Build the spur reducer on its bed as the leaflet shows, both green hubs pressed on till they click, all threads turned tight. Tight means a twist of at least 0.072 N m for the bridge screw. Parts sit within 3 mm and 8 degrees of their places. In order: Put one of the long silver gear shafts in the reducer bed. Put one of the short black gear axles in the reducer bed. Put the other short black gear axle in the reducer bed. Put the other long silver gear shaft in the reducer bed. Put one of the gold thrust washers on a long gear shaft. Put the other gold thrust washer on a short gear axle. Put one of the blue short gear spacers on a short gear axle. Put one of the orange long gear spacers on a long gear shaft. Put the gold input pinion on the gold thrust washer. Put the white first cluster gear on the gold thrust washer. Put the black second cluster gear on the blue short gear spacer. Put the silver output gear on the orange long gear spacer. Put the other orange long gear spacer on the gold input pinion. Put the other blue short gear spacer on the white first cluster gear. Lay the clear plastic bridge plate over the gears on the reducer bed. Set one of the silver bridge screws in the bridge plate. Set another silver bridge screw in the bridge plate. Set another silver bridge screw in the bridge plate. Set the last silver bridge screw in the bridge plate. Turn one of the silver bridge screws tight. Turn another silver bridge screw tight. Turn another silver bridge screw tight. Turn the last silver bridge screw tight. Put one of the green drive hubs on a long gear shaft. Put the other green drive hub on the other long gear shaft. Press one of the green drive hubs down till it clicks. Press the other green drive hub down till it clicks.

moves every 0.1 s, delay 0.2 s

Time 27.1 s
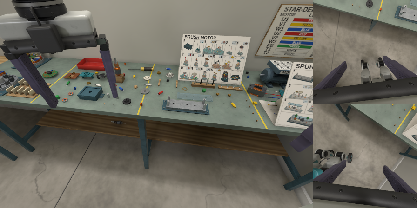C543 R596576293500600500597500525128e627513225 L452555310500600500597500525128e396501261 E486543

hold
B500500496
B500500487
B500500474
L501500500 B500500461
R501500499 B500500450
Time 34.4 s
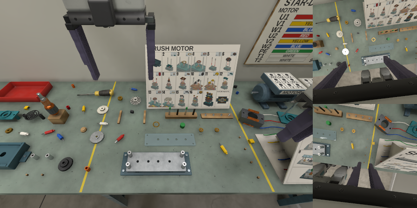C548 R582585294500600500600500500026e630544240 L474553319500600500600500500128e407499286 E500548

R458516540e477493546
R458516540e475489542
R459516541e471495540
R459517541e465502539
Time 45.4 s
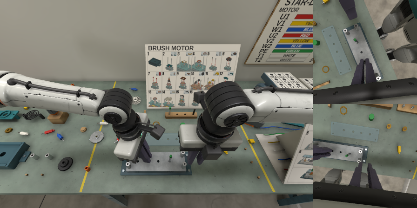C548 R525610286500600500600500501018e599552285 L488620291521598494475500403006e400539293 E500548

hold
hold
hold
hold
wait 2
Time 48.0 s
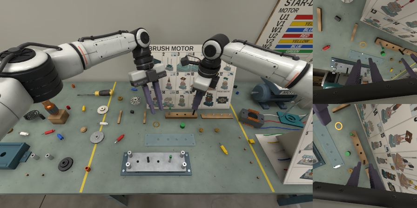C548 R539614346500600500550500587026e590547292 L498607335528588461582500558026e435539301 E500548

L526502522494463490500e472507497
Re501497500 L517506516497472492500e474509497
L510507509499483495500
L504503504500493498500
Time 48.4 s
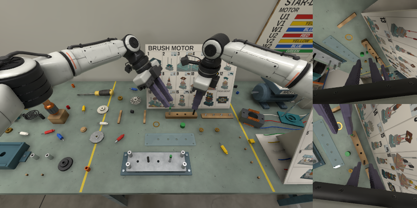C548 R539613346500600500550500587026e590547292 L510606344558578477536501593026e428543300 E500548

L500501501
hold
L500500500500500500500
R500503499
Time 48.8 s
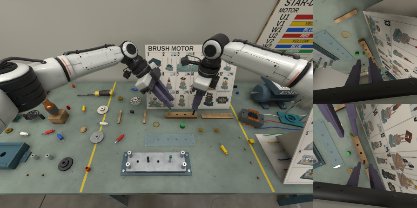C548 R539614346500600500550500587026e590546292 L511608346562577483526500597026e423545299 E500548

R500509499 L500500499
R500515499
R500518499
R500516499
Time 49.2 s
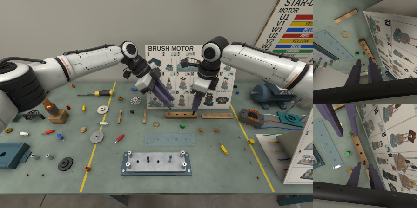C548 R539616346500600500550500587026e591547291 L511608346562577483526500597026e423545299 E500548

R500511500
R500506501
hold
hold
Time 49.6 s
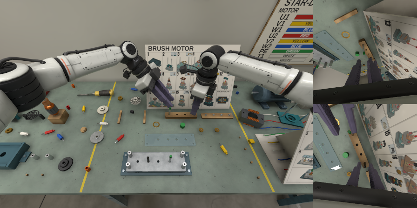C548 R539622346500600500550500587026e590550291 L511608346562577483526500597026e423545299 E500548

R500500499500500500474
hold
R500500500
hold
hold
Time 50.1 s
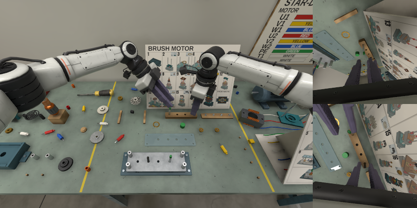C548 R539623346500600500550500587018e590551291 L511608346562577483526500597026e423545299 E500548

hold
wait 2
R500487500
R498475498
R492473489 L500500500
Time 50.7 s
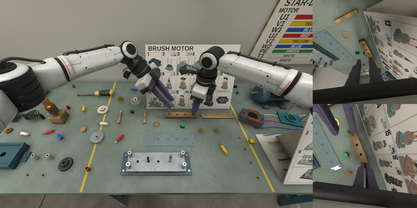C548 R539623346500600500550500587006e590551291 L511608346562577483526500597026e423545299 E500548

R484479478
R473488465e503495499
R465495454e498500501
R461499449e493504503
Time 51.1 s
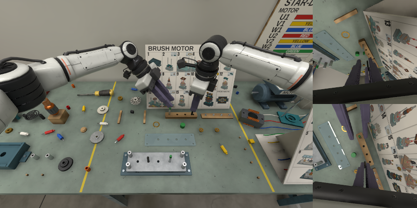C548 R534612339501600501550499587006e592547291 L511608346562577483526500597026e423545299 E500548

R460501448e487504506
R460502448
R461502448
R461502449
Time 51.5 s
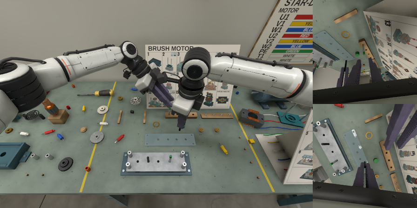C548 R519611320501600501550499587006e589547292 L511608346562577483526500597026e423545299 E500548

R463504451
R471509463
R481512476
R491508488499500501500
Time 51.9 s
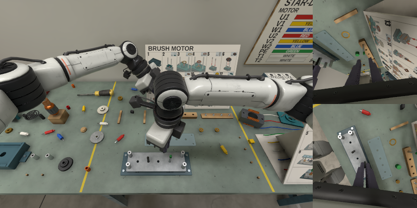C548 R500613295501600501550499587006e576551296 L511608346562577483526500597026e423545299 E500548

R498503497
hold
hold
R500503500 L500506500
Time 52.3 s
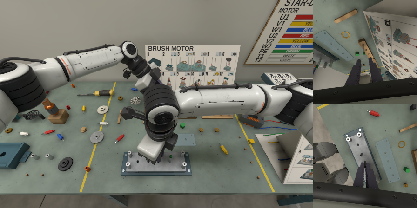C548 R497616291500600500550500587006e571554297 L511608346562577483526500597026e423545299 E500548

R499507501 L500512501
R499510501 L500517500
R500510500 L499518500
R500509500 L499515500
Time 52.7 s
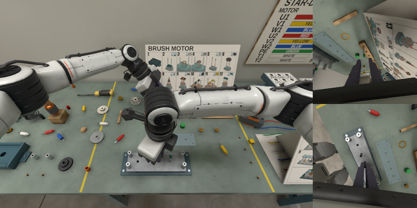C548 R497618291500600500550500587006e571555297 L511611346562577483526500597026e423547299 E500548

R500508500 L500509501
hold
hold
L500500500500500500474
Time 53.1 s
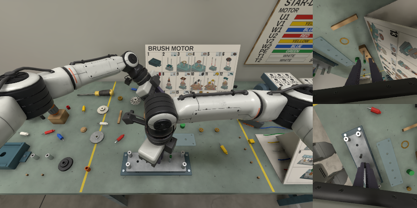C548 R497621291500600500550500587006e572557296 L511617346562577483526500597026e425550299 E500548

hold
hold
hold
hold
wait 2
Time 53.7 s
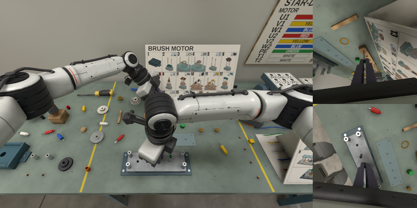C548 R497621291500600500550500587006e572557296 L511617346562577483526500597007e425551299 E500548

hold
R500502501500500500512
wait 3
R500493500 L500494500
R501481500e500488503 L500482500
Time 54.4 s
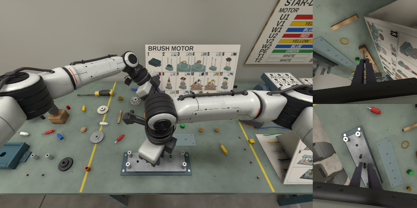C548 R497622291500600500550500587018e572557296 L511617346562577483526500597006e425550299 E500548

R507476508500500500516e507482503 L497474495500501500500
R517479523e517484499 L492471487500502500500
R527486537 L485477474500504500500
R535493545 L476486459500506500500e456488489
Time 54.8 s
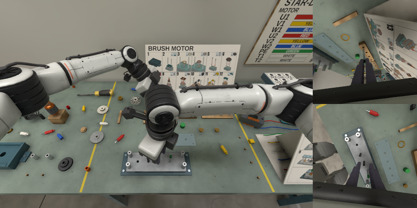C548 R498615292500600500550500587034e573552297 L511610345562577483526500597006e422547299 E500548

R541498546 L470494448499507500500e452493484
R546500543 L468498445499508499500e452495479
R550500537 L468499445499508499500
R555500529 L468500444498508500500
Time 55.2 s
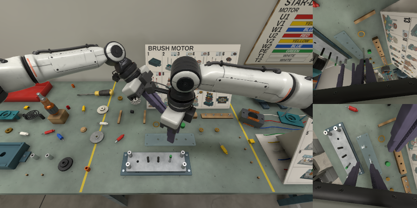C548 R513612310500600499550501587034e586549293 L501603329560577479533499594006e404541294 E500548

R559500521 L468502445499508501500
R561501512 L469505446499507500500
R559506506 L474510455499506500500e474500476
R554513503e528499473 L483517470499505500500
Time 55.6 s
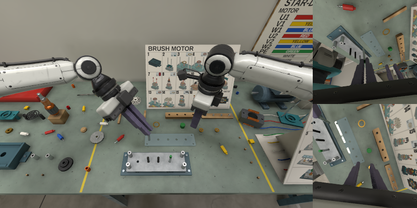C548 R537612324500600499550501587034e601547285 L487604305558577473543499590006e385541283 E500548

R541520503e520500479 L491516485499504500500
R524525502 L497509495
R510521500
R503510500
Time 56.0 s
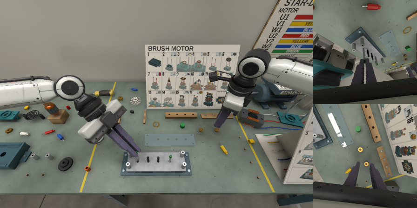C548 R560617326500600500550500587034e613546274 L479609291556576468549500587006e377542275 E500548

hold
hold
R499506500 L499503501
R499512500 L499507501
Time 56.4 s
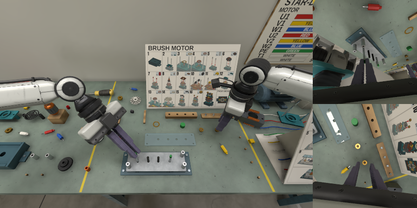C548 R562622326500600500550500587034e614548272 L479609291556576468550500587006e378542276 E500548

R500516500 L499510501
R500516500 L500511501
R500513500 L500510500
R500508501 L500508500
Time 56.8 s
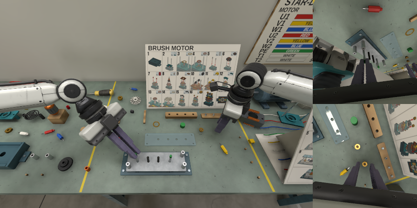C548 R562626326500600500550500587034e614550272 L478612291556576468550500587006e378543276 E500548

R500504500
hold
hold
R500500500500500500466
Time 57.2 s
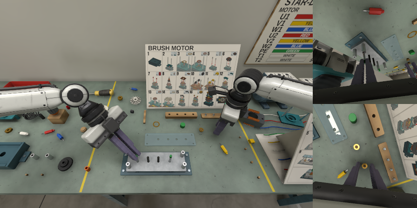C548 R562630326500600500550500587034e613551272 L478615291556576468550500587006e378544276 E500548

hold
hold
hold
hold
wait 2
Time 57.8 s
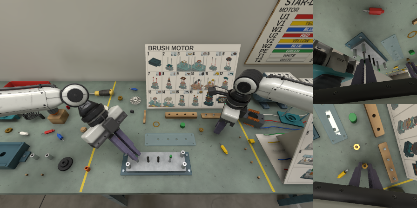C548 R562631326500600500550500587020e613551272 L478615291556576468550500587006e378544276 E500548

hold
L500501500500500500512
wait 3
L500500500
hold
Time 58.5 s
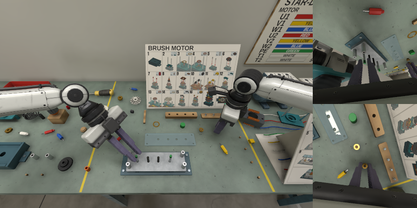C548 R562631326500600500550500587018e613551272 L478615291556576468550500587018e378544276 E500548

R499492500 L499493500
R498479499500499500500 L498482500500501501500
R493469497500498500500 L486478501501506501511
R485465493500497500500 L466482502501514501500
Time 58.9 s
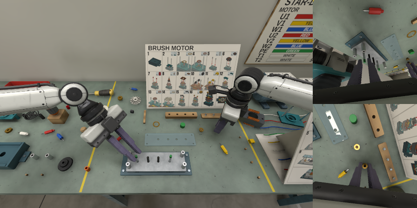C548 R562629326500600500550500587018e613551272 L478614291556576468550500587018e378544276 E500548

R472468488500497500500 L448490503501519502500
R460475484499496500500e486492517 L437497504502523503500e492492490
R451484480499496500500e479495522 L432501504503525503500e493493492
R446491477500496500500e473500525 L431503505503525503500e495495492
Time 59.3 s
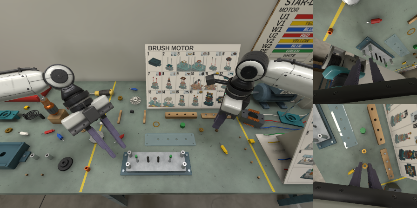C548 R553614322500600500546500589018e613547274 L461607292546579458568500574029e375541273 E500548

R443496476500495500500e468503526 L430503505503525502500e494496493
R443498476499495500500 L430503505503525502500e494496492
R443498476499495501500 L430503506503525503500e496498494
R443498477500496501500 L430503507503525503500e495498492
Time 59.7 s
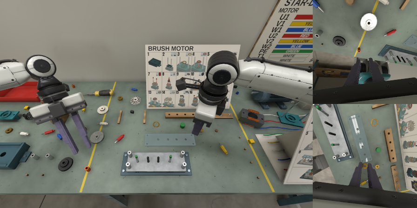C548 R532611313501600501540499592018e601547285 L435608294528582450588499548029e372539269 E500548

R443498477500496501500 L430503507503525502500e495495493
R442498476500495501500 L429503507504525501500
R443498476500495500500 L429502508504525501500
R444499477500495500500 L430502508504525501500
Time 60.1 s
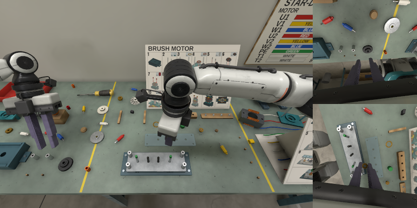C548 R507610303501600500534500594018e581548296 L404609297507585447599499513029e369537265 E500548

R452504480500496501500 L431503509504525500500
R467510486500497501500 L430503509504525500500e492497487
R482510492 L431503510504526500500e494496487
R493505497 L431502510504526500500e494497487
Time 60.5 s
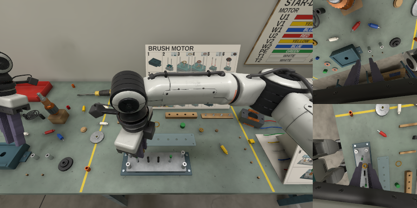C548 R483610293501600500527499596018e557549300 L374609300490588453597499476029e366537260 E500548

L431502510504525500500e494499488
L431503510504525499500e496499490
L434507510503525499500
L439513510503524499500
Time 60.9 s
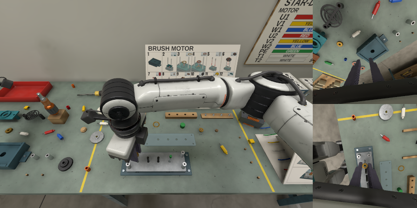C548 R478612291501600500526500597018e552550299 L344610304476590464582499442029e363535254 E500548

L452520508503520499500
L471525505502515499500
L487522504501510500500
L495511503501505501500
